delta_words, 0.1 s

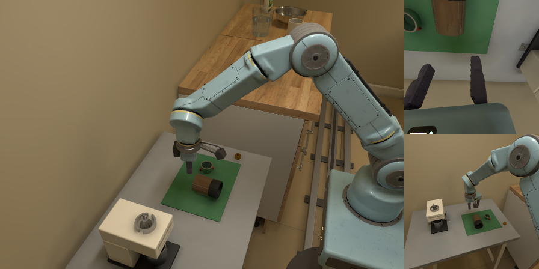R -36 667 626, 0 100 -1, -7 -1 -100, 58. Base. Camera 813, 0 65 76, 100 0 0

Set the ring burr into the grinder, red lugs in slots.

R right 20 down 27 away 41 ccw 4 B500500500
